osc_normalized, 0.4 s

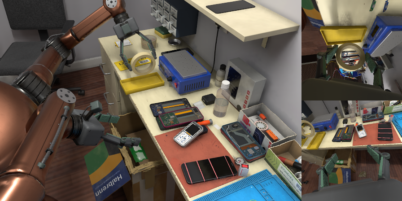R 485 260 105, 41 71 -58, 86 -50 0, 110. L 371 642 111, 57 -23 -79, 73 58 35, 101. Camera 792 -261 722, -30 71 -64, 92 39 0

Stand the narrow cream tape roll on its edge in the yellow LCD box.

[0.000, 0.000, 0.000, 0.000, 0.000, 0.000, -0.60, -0.012, 0.002, -0.104, -0.081, 0.016, 0.072, -0.34]
